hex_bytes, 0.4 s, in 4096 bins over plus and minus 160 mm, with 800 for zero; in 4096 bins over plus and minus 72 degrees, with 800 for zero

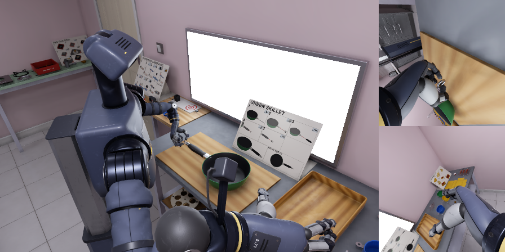R 156 379 316, 50 38 78, 80 12 -58, 96, tips 15 -12 123, 21 106 124, 4 106 125, -13 107 122, -28 104 102. L -82 886 1253, 74 55 -38, 67 -51 54, 9, tips 18 -30 106, 18 -64 108, 6 -44 74, -10 -40 66, -21 -39 60. Camera 949, -4 53 85, 100 7 0

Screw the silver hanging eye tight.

7FF8007FE8008008000008008008008008008008008008008008008008008008007AB82585D800800800FBE7FF7BF801809843807800800800800800800800800800
